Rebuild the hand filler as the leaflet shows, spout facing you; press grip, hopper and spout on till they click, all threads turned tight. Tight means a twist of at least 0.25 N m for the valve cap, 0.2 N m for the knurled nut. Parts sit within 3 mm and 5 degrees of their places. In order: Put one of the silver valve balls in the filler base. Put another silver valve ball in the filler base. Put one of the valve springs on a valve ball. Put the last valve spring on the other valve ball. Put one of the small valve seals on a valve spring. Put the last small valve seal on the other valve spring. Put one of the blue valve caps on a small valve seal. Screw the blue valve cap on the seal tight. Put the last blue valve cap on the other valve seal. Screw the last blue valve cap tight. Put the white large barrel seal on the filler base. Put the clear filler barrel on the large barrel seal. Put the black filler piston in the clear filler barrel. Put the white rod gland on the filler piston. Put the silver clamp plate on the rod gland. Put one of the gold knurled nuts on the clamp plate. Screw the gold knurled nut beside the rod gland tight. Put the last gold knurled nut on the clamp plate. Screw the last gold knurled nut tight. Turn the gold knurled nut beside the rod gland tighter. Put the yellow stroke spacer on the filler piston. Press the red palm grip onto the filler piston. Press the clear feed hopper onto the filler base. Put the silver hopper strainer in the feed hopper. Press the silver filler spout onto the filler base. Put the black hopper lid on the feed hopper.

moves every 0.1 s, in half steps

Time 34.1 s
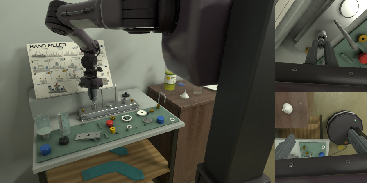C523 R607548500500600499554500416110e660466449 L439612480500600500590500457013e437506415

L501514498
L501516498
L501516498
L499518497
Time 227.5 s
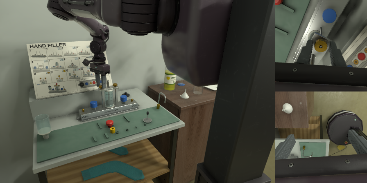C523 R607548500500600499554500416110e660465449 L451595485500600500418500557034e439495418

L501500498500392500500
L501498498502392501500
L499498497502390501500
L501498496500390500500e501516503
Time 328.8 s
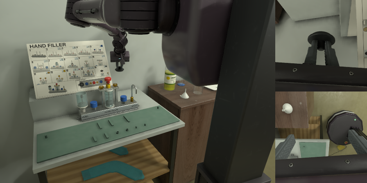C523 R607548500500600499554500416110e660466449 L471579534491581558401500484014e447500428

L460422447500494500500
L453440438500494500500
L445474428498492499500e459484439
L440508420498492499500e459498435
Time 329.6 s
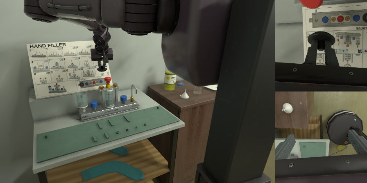C523 R607548500500600499554500416110e660465449 L448574503484581556404500473014e429496397

L441534418500492500500
L443536419500492500500
L442536421500492500500
L444536422500492500500
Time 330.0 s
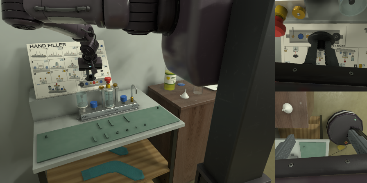C523 R607548500500600499554500416110e660465450 L435582485481581556405500468014e425500379

L450538431500492500500
L461538443500494500500
L477534466
L493530486
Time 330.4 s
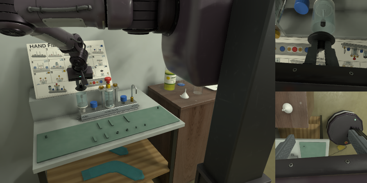C523 R607548500500600499554500416110e660465450 L426590473479581555407500464014e426502367

L499516497
hold
hold
hold
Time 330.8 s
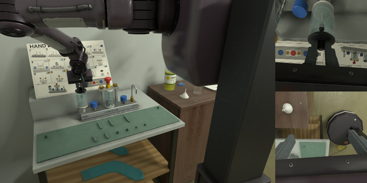C523 R607548500500600499554499416110e660465450 L426593473479581555407500464014e426503368

hold
hold
hold
L502498501
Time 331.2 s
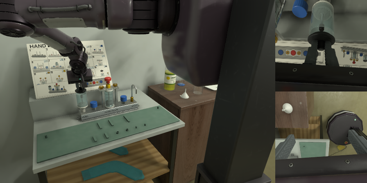C523 R607548500500600499554500416110e660465450 L426592473479581555407500464014e426503368

hold
L503498499
hold
hold
L502504497
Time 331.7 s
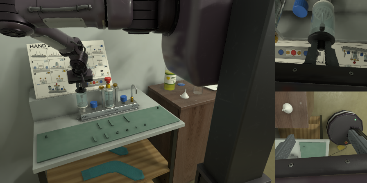C523 R607548500500600499554500416110e660465450 L426593474479581555407500464014e426503368

L502510497
L501512498
L501514498
L502514497
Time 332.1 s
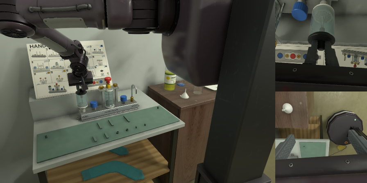C523 R607548500500600499554500416110e660465450 L426596474479581555407500464014e425503369

L502510497
L501504498
hold
hold
hold
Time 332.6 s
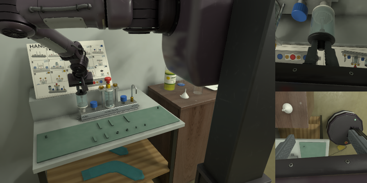C523 R607548500500600499554500416110e660465450 L426596474479581555407500464014e425504370

L499500497
L501498498500498500511
hold
hold
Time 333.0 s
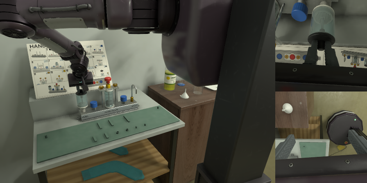C523 R607548500500600499554500416110e660465450 L426596474478581555407500463014e425504370

hold
hold
hold
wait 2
L502484494483502493540
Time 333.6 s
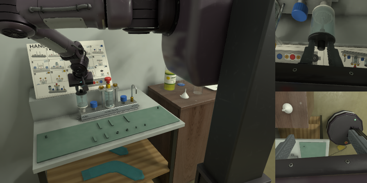C523 R607548500500600499554500416110e660465450 L426596474478581555407500463025e425504370

L504466486467502488540
L510448471461500486540e500476540
L514440449461498486540e501472527
L520440429462498485540
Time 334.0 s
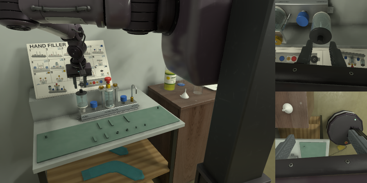C523 R607548500500600499554499416110e660465450 L428587468487594532407500463041e425499375

L523450417461500484540
L520458419459500485540
L516468432463500487540e503478531
L514488457477500492540e501482520
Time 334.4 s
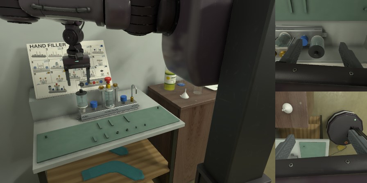C523 R607548500500600499554500416110e660466450 L432578451498600504407500464083e425496377

L507504478491500496528e500492507
L503506488
hold
hold
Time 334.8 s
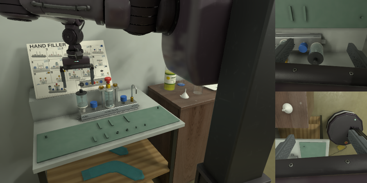C523 R607548500500600499554500416110e660465450 L433579449500600500407500463110e425495377

hold
hold
hold
L501500498
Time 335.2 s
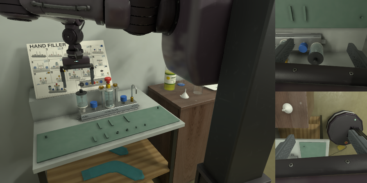C523 R607548500500600499554500416110e660465450 L433578449500600500407500464110e425495377

hold
hold
hold
hold
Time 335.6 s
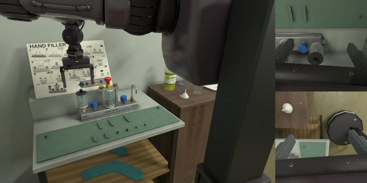C523 R607548500500600499554500416110e660465450 L433579449500600500407500464110e425495377

done
